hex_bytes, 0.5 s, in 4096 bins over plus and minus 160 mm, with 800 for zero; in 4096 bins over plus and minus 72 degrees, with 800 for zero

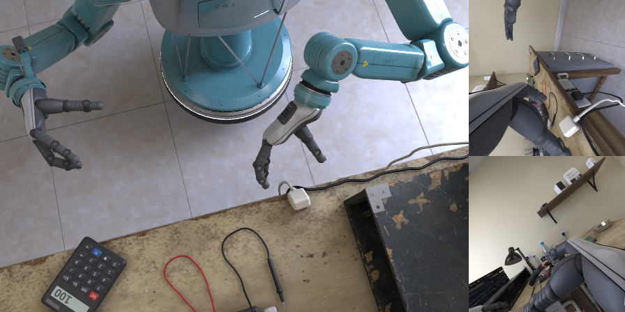R -266 771 251, 97 3 -22, -21 -23 -95, 96, tips 15 -12 123, 21 106 124, 4 106 125. L 108 838 201, 26 70 -66, 93 -1 36, 96, tips 15 12 123, 21 -106 124, 4 -106 125. Camera 1668, 0 97 26, 100 0 0

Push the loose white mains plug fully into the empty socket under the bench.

8008007FF80080080000080080080080080080080080080081C7F5AA981380F8221FF8037988077FF8728088018667FF
